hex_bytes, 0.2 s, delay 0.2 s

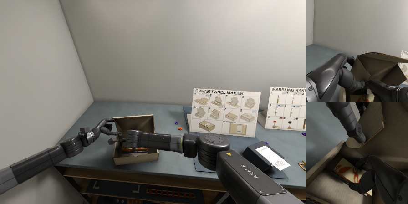R -108 610 425, 0 100 1, -12 -1 99, 44, tips 17 15 124, 24 75 125, 6 74 124, -10 43 56, -22 42 50. L -191 488 451, 83 48 30, 23 21 -95, 47, tips 16 -14 125, 24 -77 125, 6 -77 125, -10 -40 66, -22 -39 60. Base. Head 0 35. Camera 650, 0 57 82, 100 0 0

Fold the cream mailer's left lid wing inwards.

800800800800800800B1280080080080080080080080080080080080080080080080E7F38098008008009DA7E97D2800800833800800834800800800800800800800800800800800800
